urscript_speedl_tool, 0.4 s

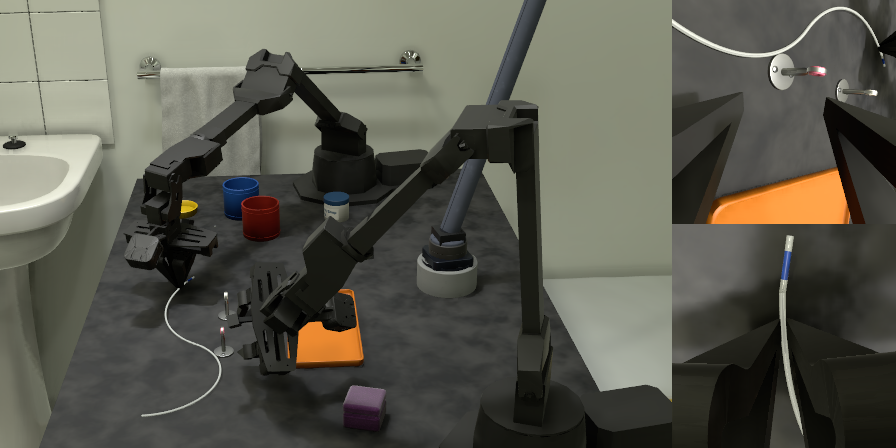R -273 748 1445, 2 99 15, 95 2 -31, 3. L -138 699 1189, -46 65 60, -12 -72 68, 40. Camera 760, 0 41 91, 100 1 0

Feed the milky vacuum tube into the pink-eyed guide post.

speedl(in_tool([0.005, -0.007, -0.002, 0.01, 0.02, 0.01]), a=5) # right
rq_move(250) # right
speedl(in_tool([0.000, 0.000, 0.000, 0.00, 0.00, 0.00]), a=5) # left
rq_move(100) # left
